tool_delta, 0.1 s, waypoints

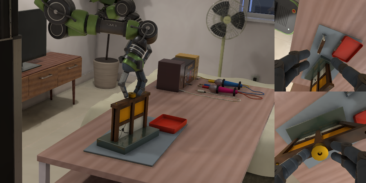R 11 495 1669, 3 100 2, 74 -4 67, 39, tips 0 -29 145, 12 28 146, -12 27 146. L 27 437 1984, -2 98 -21, 99 0 -11, 39, tips 0 29 146, 12 -27 147, -12 -27 147. Base. Camera 700, 2 28 96, 100 -6 0

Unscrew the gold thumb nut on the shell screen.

R499499500502498570501t500500499i500501500m500499500 L500500500500500500501t500501500i500500500m500500500 B500499500
